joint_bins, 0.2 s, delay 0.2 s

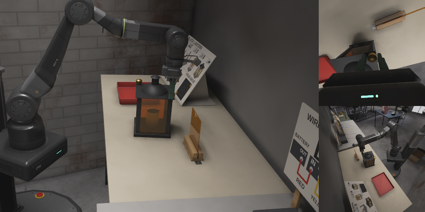R joints -32 37 58 0 85 -166, 582 254 198, 0 0 -100, 32 -95 0, 33. Torso joints 329. Base. Camera 1007 -979 738, -33 85 -42, 92 39 8

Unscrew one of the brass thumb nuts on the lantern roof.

128 128 128 128 128 212 77 128 128 128 128
